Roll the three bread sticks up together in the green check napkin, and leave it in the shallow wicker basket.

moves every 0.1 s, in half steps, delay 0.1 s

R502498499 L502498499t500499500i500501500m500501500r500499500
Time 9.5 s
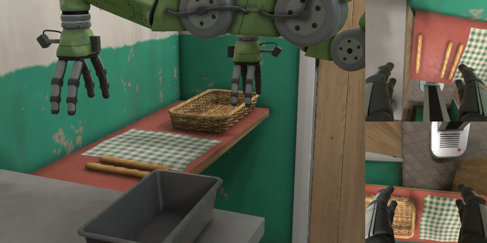C516 R542577592500600500468500405126t518426647i518574647m482574647r482426647e600540548 L445560516500600500532500595126t518574647i518426647m482426647r482574647e513512482

R496500498500494500500t500506500i500494500m500494500r500506500 L511506495t500494500i500506500m500506500r500494500
R490500497500488500500t500512500i500489500m500489500r500511500 L522518489t500488500i500512500m500512500r500488500
R481502494500478500500t500511500i500489500m500489500r500511500 L531528485500502500500t500489500i500512500m500512500r500488500
R471502491500470500500t500509499i500489499m500489499r500511499 L533530484t500491500i500511500m500511500r500489500
R469504488501466502500t500506500i500489500m500489500r500511500 L534532486500502500500t500494500i500511500m500511500r500489500
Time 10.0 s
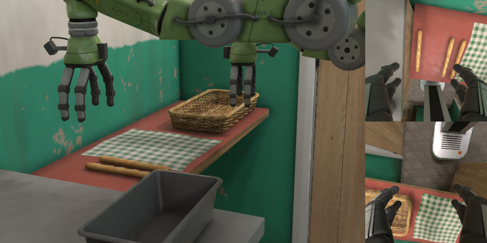C516 R539577592501600500480500402109t518438647i518562647m482562647r482438647e598540549 L450564514500600500533500594108t518562647i518438647m482438647r482562647e517516480

R467504484501464502500t500505500i500489500m500489500r500511500 L534532486500502500500t500495500i500511500m500511500r500489500
R469506481500462500500t500506500i500488500m500488500r500512500 L534532486500502500500t500495500i500511500m500511500r500489500
R474506477500462500500t500507500i500489500m500489500r500511500 L533530484500502500500t500493500i500511500m500511500r500489500
R479506474498464501500t500508500i500489500m500489500r500511500 L533530484500502500500t500492500i500511500m500511500r500489500
R481506470500464503500t500508500i500488500m500488500r500512500 L534530486500502500500t500491500i500512500m500512500r500488500
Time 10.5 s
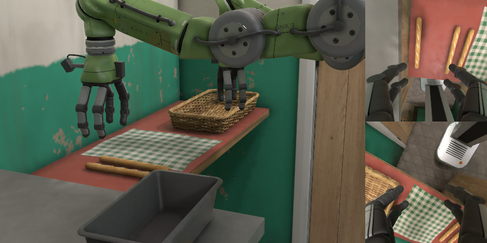C516 R530579587501600500514500401082t518448647i518546647m482546647r482454647e595540551 L458573510499600500535500594082t518553647i518454647m482454647r482546647e526524476

R486506466501462502500t500508500i500488500m500488500r500512500 L534530486t500491500i500512500m500512500r500488500
R492506464500462500500t500509500i500488500m500488500r500512500 L534532486499502498500t500491500i500512500m500512500r500488500
R498506462498464501500t500509500i500494500m500494500r500510500 L534532486499504498500t500492500i500512500m500512500r500488500
R502506462498464501500t500510500i500495500m500495500r500505500 L534532486t500490500i500506500m500506500r500494500
R506506464500464500500t500512500i500496500m500496500r500504500 L534530486500502500500t500488500i500505500m500505500r500495500
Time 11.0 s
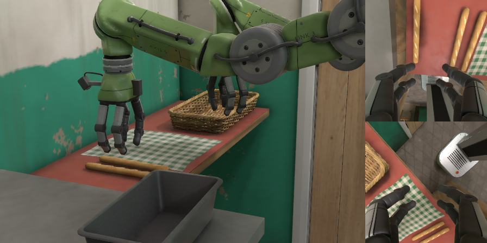C516 R527581578500600500547500412054t518461647i518531647m482531647r482470647e595540550 L467582507500600500537500593052t518539647i518471647m482471647r482529647e534531472

R509506464500464500500t500501499i500497499m500497499r500503499 L534530486t500488500
R513506463500462500500t500510498i500482495m500482495r500518495 L534532486500502500500t500495499i500510498m500510498r500490498
R514504465500462500500t500503500i500499500m500499500r500501500 L534532486t500486495i500524491m500524491r500476491
R517504466498464501500i500502501m500502501r500497501 L531528485500502500500t500495499i500505499m500505499r500495499
R518504467498464501500t500501501i500507502m500507502 L528526487500502500500t500500501i500492502m500492502r500508502
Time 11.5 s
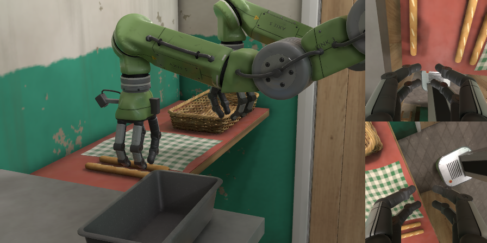C516 R530583568500600500575500434033t518472646i518521645m482521645r482480645e601540548 L476590503500600500538500592018t518522645i518488643m482488643r482512643e543536468

R519504469500464500500 L519518492
R521502470500466500500 L509508496i500491502m500491502r500509502
R517502476500472500500
R513502483500480500500 L502500499
R509502491500488500500
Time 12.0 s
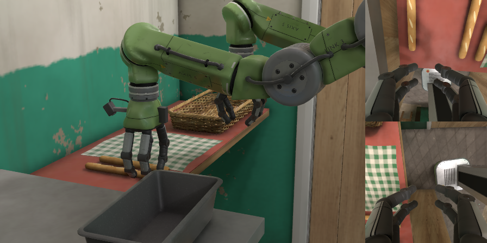C516 R534584561500600500591500459037t518473647i518526646m482526646r482473647e608539547 L479594502500600500539500592034t518525647i518475647m482475647r482525647e547539466

R504500495
Re507480500
Re504478499 Le500502500
R504500499
hold
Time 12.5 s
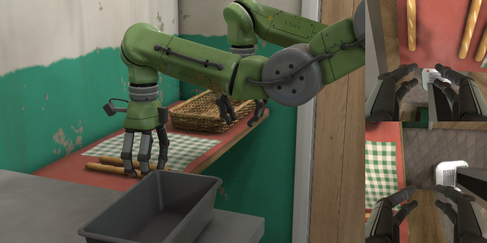C516 R535584560500600500592500462037t518473647i518526646m482526646r482473647e609537547 L479594502500600500539500592034t518525647i518475647m482475647r482525647e547539466

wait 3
R502498499
L503498498
hold
R502498499
L503498500
hold
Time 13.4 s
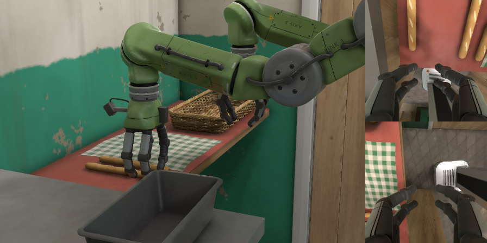C516 R535584560500600500592500462037t518473647i518526646m482526646r482473647e610536547 L479594502500600500539500592034t518525647i518475647m482475647r482525647e547539466

B501499500
B506493497
B515482492
B525470488
B532461485
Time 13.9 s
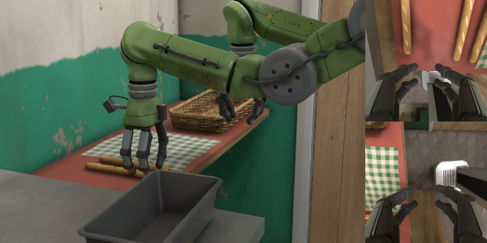C516 R534583565500600501592501460037t518473647i518526646m482526646r482473647e608536551 L478593508500600501540500592034t518525647i518475647m482475647r482525647e545539471

B535456483
B535456483
B532460484
B525469487
L507496485503500500500 B516479491
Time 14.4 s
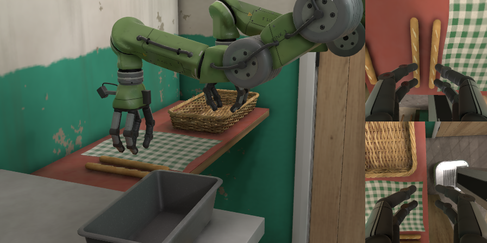C516 R528585600500600499589499455037t518473647i518526646m482526646r482473647e602536577 L468594546500600499546501589034t518525647i518475647m482475647r482525647e535539501

R506494484
hold
hold
hold
hold
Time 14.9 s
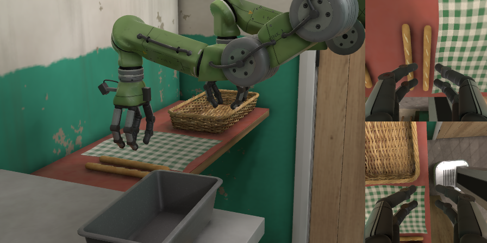C516 R529583601500600501589500454037t518473647i518526646m482526646r482473647e602536583 L469593548500600501547500588034t518525647i518475647m482475647r482525647e533539508

hold
hold
hold
hold
hold
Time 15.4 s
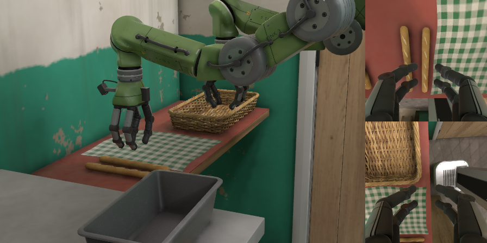C516 R528584603500600500589500454037t518473647i518526646m482526646r482473647e602536583 L468594550500600500547500588034t518525647i518475647m482475647r482525647e533539508

R487504485 L500512497495500503500
R472510478 L500526500489500505500
R469512478 L500528500487502507500
R476510483 L500522500490502507500
R486504488 L502512499493500505500
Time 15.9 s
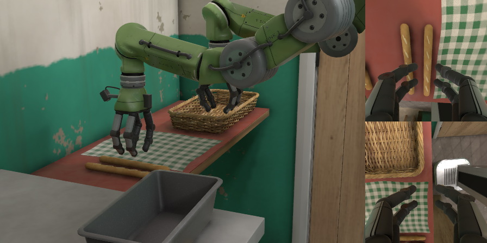C516 R523586599500600500589500454037t518473647i518526646m482526646r482473647e598537584 L468598549496600493547508588034t518525647i518475647m482475647r482525647e533540509

L503504498
hold
hold
R502500499
hold
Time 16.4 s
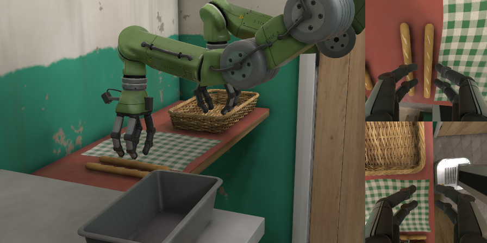C516 R522586597500600500589500454037t518473647i518526646m482526646r482473647e597538585 L468600549495599491547510588034t518525647i518475647m482475647r482525647e533541509

hold
hold
L502510499
L502520499
L502526499
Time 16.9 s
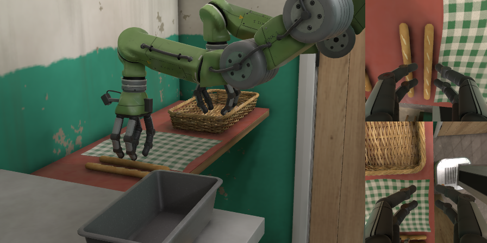C516 R522586598500600500589500454037t518473647i518526646m482526646r482473647e597538585 L468601549495599491547510588034t518525647i518475647m482475647r482525647e533541509

L503528498
L502526499
L502522499
L502512499
hold
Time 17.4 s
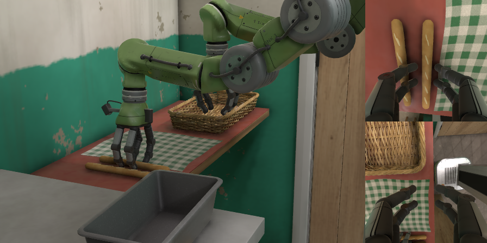C516 R522586598500600500589500454037t518473647i518526646m482526646r482473647e597538585 L468607549495600491547510588033t518524646i518475647m482475647r482524646e533543509

hold
Lr500502501
Lt500499501i500503500m500503500r500499501
L502502496t500496501i500505500m500505500r500497501
L502498496r500496501
L502498496t500495500i500505500m500505500r500495500
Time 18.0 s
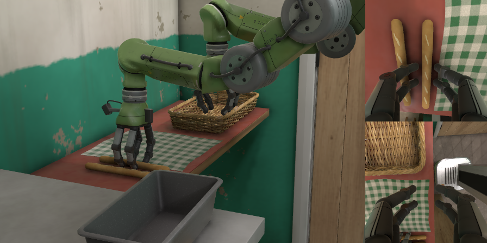C516 R522586598500600500589500454037t518473647i518526646m482526646r482473647e597538585 L468607549495600492547510588028t518522647i518478647m482478647r482523647e533543509

Lt500494500i500505500m500505500r500495500
Lt500494500i500505500m500505500r500495500
Lt500494500i500505500m500505500r500495500
Lt500500499i500500499m500501500r500498500
Lt500496498i500506498m500505498r500495498
Lm500506498
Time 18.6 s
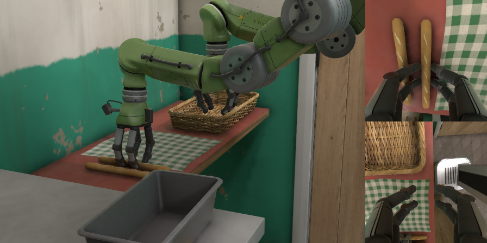C516 R522586598500600500589500454037t518473647i518526646m482526646r482473647e597538585 L468607549495599491547510588018t518516647i518482647m482483647r482517647e533543509

Lm500505498
L502498499500498500500
L504492502500492500500
L505484507502482499500
L508482514503474500500
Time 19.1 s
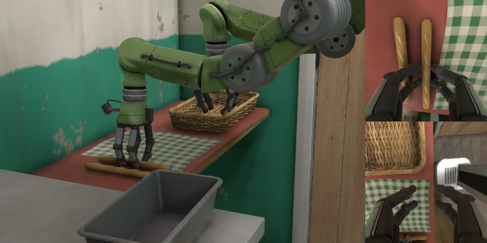C516 R522586598500600500589500454037t518473647i518526646m482526646r482473647e597538585 L468606549496599491543510590016t518515647i518484646m482484646r482516646e533543509

L512482521503466500500
L513484525502462499500
L515486528502460499500
L517490530502462499500
L515492528504462499500
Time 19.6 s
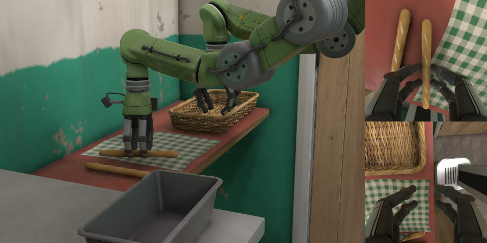C516 R522586598500600500589500454037t518473647i518526646m482526646r482473647e597538585 L471602556499600492511508599015t518515646i518484646m482485646r482516646e532542512

L515492528504462499500
L517492530503462500500
L517494530503460500500
L517494530503460500500
L517494530503462500500
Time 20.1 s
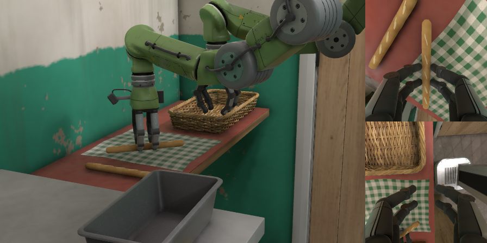C516 R522586598500600500589500454037t518473647i518526646m482526646r482473647e597538585 L475600564501600495475505597015t518515646i518484646m482485646r482516646e531542515

L517494530503462500500
L515496528503462500500
L517496530503462500500
L517496530504462502500
L518496529504460502500
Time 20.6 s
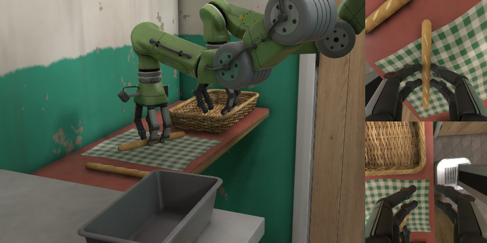C516 R522586598500600500589500454037t518473647i518526646m482526646r482473647e597538585 L479599573502600497443503582015t518515646i518484646m482485646r482516646e530543518

L518496529503460500500
L517496530501462502500
L515498528501464502500
L514498527502466503500
L513498518501474502500
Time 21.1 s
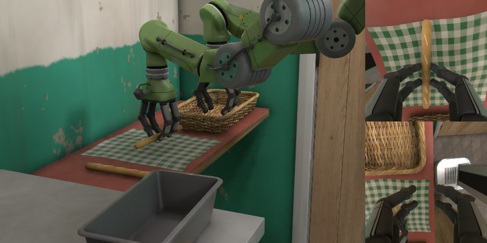C516 R522586598500600500589500454037t518473647i518526646m482526646r482473647e597538585 L483599581501600500417501556015t518515646i518484646m482485646r482516646e531544522

L508498511503482500500
L505498507502490499500
L501498502500496500500
hold
hold
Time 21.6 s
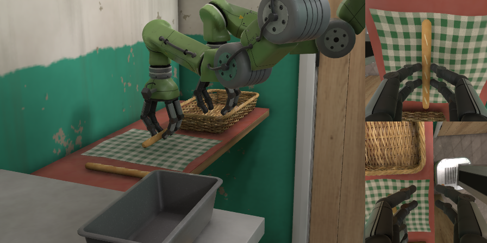C516 R522586598500600500589500454037t518473647i518526646m482526646r482473647e597538585 L484599584500600500411500546015t518515646i518484646m482485646r482516646e531544523

hold
L503514498
L503530498
L503536500500498500500
L501530502i500503499m500502499r500497499
Lt500499500i500501500m500501500r500499500
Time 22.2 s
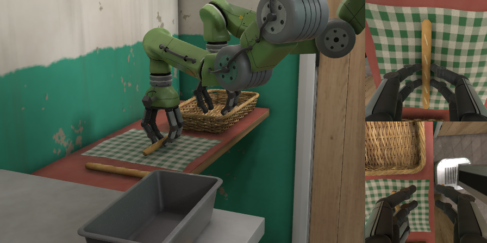C516 R522586598500600500589500454037t518473647i518526646m482526646r482473647e597538585 L485605584500600500411500545015t518515646i518484646m482485646r482516646e531545523

Lt500501500i500499500m500499500r500501500
L502496496t500502500i500499500m500499500r500502500
L502494496t500502500i500498500m500498500r500502500
Lt500503500i500497500m500497500r500503500
L502498499
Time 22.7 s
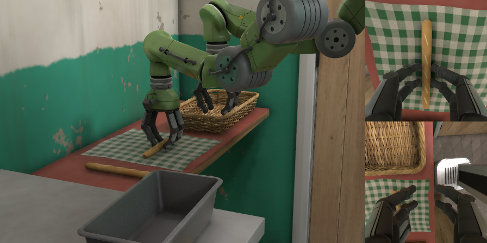C516 R522586598500600500589500454037t518473647i518526646m482526646r482473647e597538585 L485605584500600500411500545019t518517647i518482647m482483646r482518647e531545523

Lt500502500
Lm500499500
L500498497500502500500t500501500m500499500
L498492494500508500500
L495484486500516500500t500503500i500498500m500497500r500502500
L490480475501526502500t500505500i500495500m500495500r500505500
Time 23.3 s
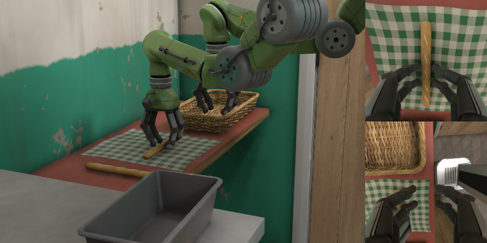C516 R522586598500600500589500454037t518473647i518526646m482526646r482473647e597538585 L485605584500600500412500548024t518520647i518480647m482480646r482520647e531545523

L484482467501534502500
L481484460500538500500
L480486458499538498500
L480488458500538500500
L481490460498538501500
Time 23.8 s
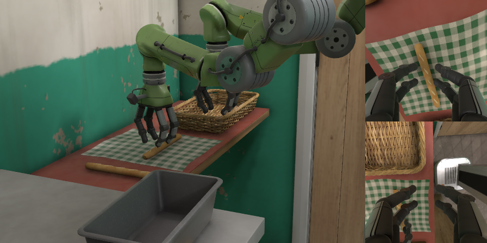C516 R522586598500600500589500454037t518473647i518526646m482526646r482473647e597538585 L480601575500600501430500572034t518525647i518475647m482475646r482525647e532545518

L481490460498538501500
L480492458500538500500
L481494457500540500500
L480492458498538501500
L480492458498538501500
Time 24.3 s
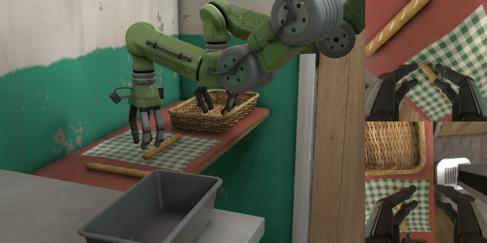C516 R522586598500600500589500454037t518473647i518526646m482526646r482473647e597538585 L475598564500600501460500592034t518525647i518475647m482475646r482525647e532544513

L483496458500538500500
L481496460500538500500
L480496458500538500500
L480498458500538500500
L480498458498538501500
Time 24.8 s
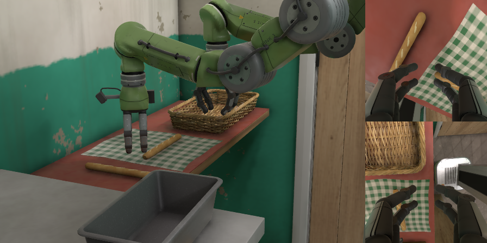C516 R522586598500600500589500454037t518473647i518526646m482526646r482473647e597538585 L469597553500600501495500600034t518525647i518475647m482475646r482525647e532543509

L481500457498538501500
L481500457500538500500
L481502460500538500500
L483504463500534500500
L489508474498526501500
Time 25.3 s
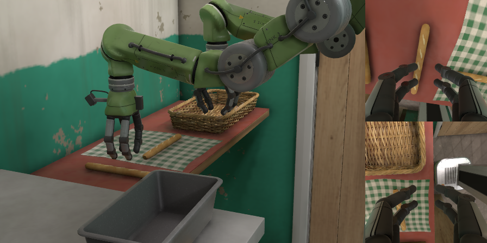C516 R522586597500600500589500454037t518473647i518526646m482526646r482473647e597538585 L463597542500600500530499595034t518525647i518475647m482475646r482525647e531541506

L494510485500518503500
L497506492501510502500
L500500497500504500500
L502498499
hold
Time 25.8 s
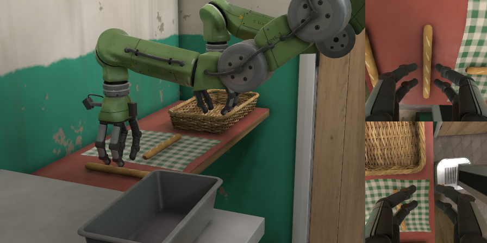C516 R522586597500600500589500454037t518473647i518526646m482526646r482473647e597538585 L461599538500600500544500590034t518525647i518475647m482475646r482525647e531541505

hold
hold
L503512500
L503526500
L502530499
L502524499t500497500i500503500m500502500r500497500
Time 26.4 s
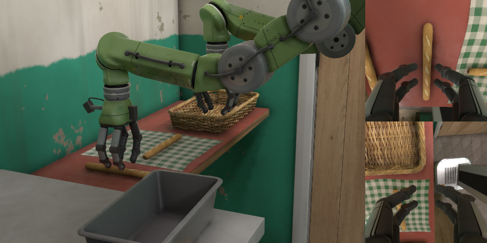C516 R522586597500600500589500454037t518473647i518526646m482526646r482473647e597538585 L461602538500600500544500590034t518525647i518475647m482475646r482525647e531542505

L502516499t500494500i500505500m500505500r500495500
L503510500i500505500r500495500
L502504499t500494500i500505500m500505500r500495500
Lt500494500i500505500m500505500r500495500
L502500499t500494500i500505500m500505500r500495500
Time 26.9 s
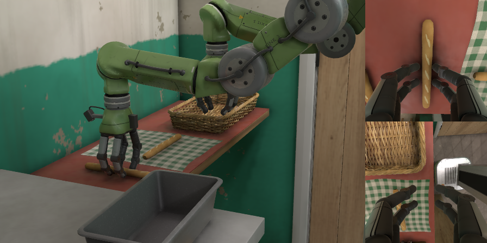C516 R522586597500600500589500454037t518473647i518526646m482526646r482473647e597538585 L461607538500600500544500590023t518519647i518480647m482480646r482520647e531543505

Lt500494500i500505500m500505500r500495500
Lt500498500i500502500m500501500r500499500
Lt500496498i500507498m500505498r500495498
Li500507497
Lt500496498
L503498500500498500500i500505498
L505490504502492499500
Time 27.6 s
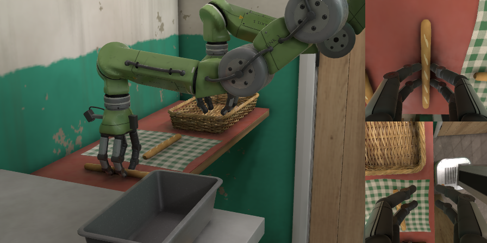C516 R522586598500600500589500454037t518473647i518526646m482526646r482473647e597538585 L461607538500600500544500590015t518515647i518484646m482484646r482516646e531543505

L509484509504484499500
L516482516508476497500
L524482523509470496500
L528484529510466497500
L529488531510464497500
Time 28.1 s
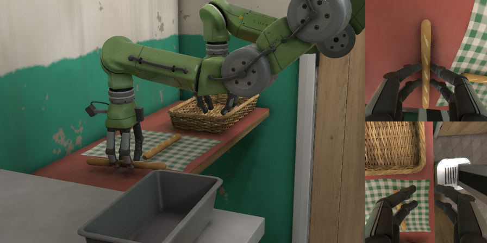C516 R522586597500600500589500454037t518473647i518526646m482526646r482473647e597538585 L465603542502600506525494597015t518514647i518484646m482484646r482515646e533544505

L529490531510464497500
L529492531512466499500
L531492529513466501500
L531494529513464501500
L529494531513464501500
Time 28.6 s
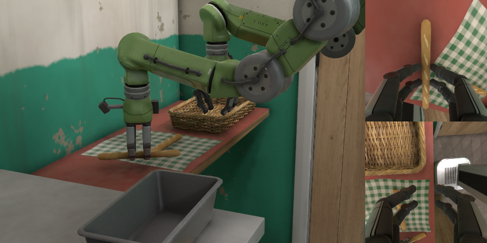C516 R522586598500600500589500454037t518473647i518526646m482526646r482473647e597538585 L473601551498599517492483598015t518514647i518484646m482484646r482515646e539546503

L532494531511464502500
L532496531511464502500
L530496532511466502500
L531496529511466505500
L532494531511464505500
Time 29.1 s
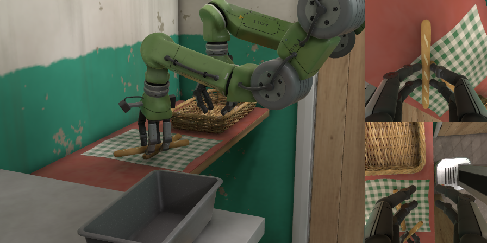C516 R522586598500600500589500454037t518473647i518526646m482526646r482473647e597538585 L480600560489596524461473588015t518514647i518484646m482484646r482515646e547549499

L532496531511464505500
L530496532510464507500
L532498531510464507500
L532498531509464506500
L532500531507464507500
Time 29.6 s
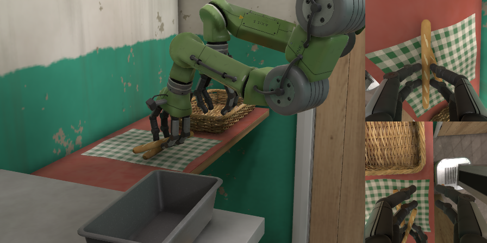C516 R522586598500600500589500454037t518473647i518526646m482526646r482473647e597538585 L488599569475593527437463568015t518514647i518484646m482484646r482515646e553551494

L530498532509466509500
L530498532509468509500
L528498529507468507500
L522498521503476505500
L515498514502484503500
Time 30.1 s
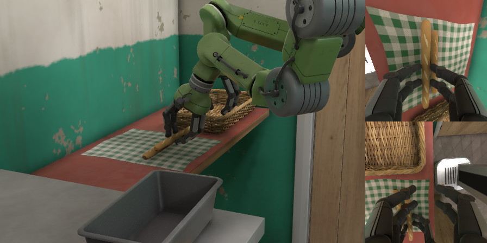C516 R522586598500600500589500454037t518473647i518526646m482526646r482473647e597538585 L495599577460589523423454544015t518514647i518484646m482484646r482515646e553552494

L507498507
hold
L502500499500498500500
hold
hold
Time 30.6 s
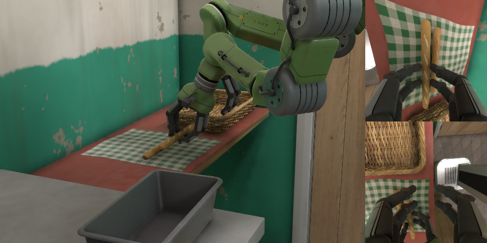C516 R522586598500600500589500454037t518473647i518526646m482526646r482473647e597538585 L496598579458588521421453539015t518514647i518484646m482484646r482515646e552552495

L494514502
L487526507
L486530508
L489526505t500497499i500503499m500502499r500498499
L492512503t500499500i500501500m500501500r500499500
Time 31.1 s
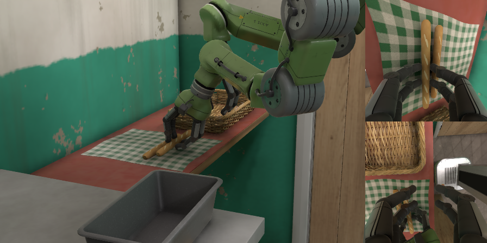C516 R522586598500600500589500454037t518473647i518526646m482526646r482473647e597538585 L494604580458588520421453539015t518514647i518484646m482484646r482515646e552553497

L494500502t500501500i500499500m500499500r500501500
L492494503t500502500i500499500m500499500r500501500
L492494503t500502500i500498500m500498500r500502500
L500492500t500503500i500498500m500497500r500503500
L505492497t500504500i500496500m500496500r500504500
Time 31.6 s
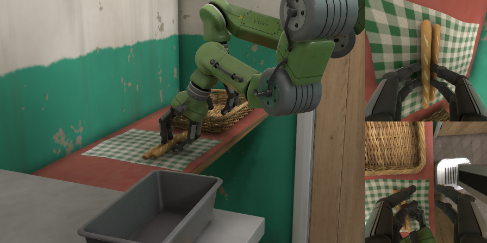C516 R522586598500600500589500454037t518473647i518526646m482526646r482473647e597538585 L491604581458588521421453539019t518517647i518481647m482482646r482517646e551553498

Lt500504500i500497500
L503498498
hold
Lr500501500
L500498497t500502499i500498499m500498500r500503500
L496488491500492500500t500504499i500497499m500496500r500504500
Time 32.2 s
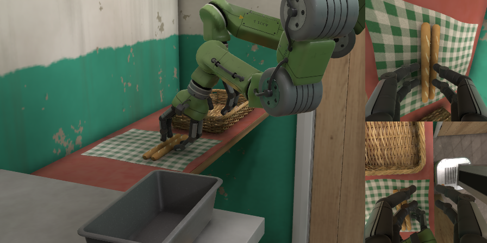C516 R522586598500600500589500454037t518473647i518526646m482526646r482473647e597538585 L492603581458588521421453539027t518521647i518478647m482479646r482521646e551553498

L488478484499484498500t500504500i500497500
L476474470499476496500
L465476458499468496500
L460482447499464496500
L458486444498464497500
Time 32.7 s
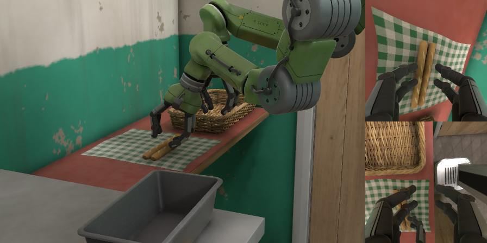C516 R522586598500600500589500454037t518473647i518526646m482526646r482473647e597538585 L486598573457590512413456522034t518525647i518475647m482475646r482525646e550552499

L459490443497464495500
L459490443498464494500
L461492442499462496500
L460494440499462496500
L460496440499464496500
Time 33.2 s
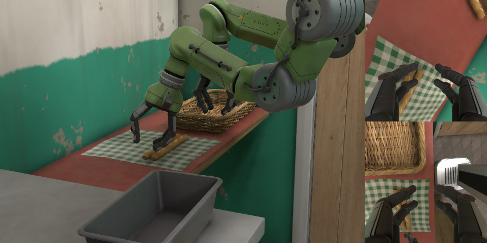C516 R522586598500600500589500454037t518473647i518526646m482526646r482473647e597538585 L475596557460592497409460491034t518525647i518475647m482475646r482525646e548551500

L461496442499464496500
L461496442500464497500
L463496441502464496500
L461498439502464496500
L461496439502464496500
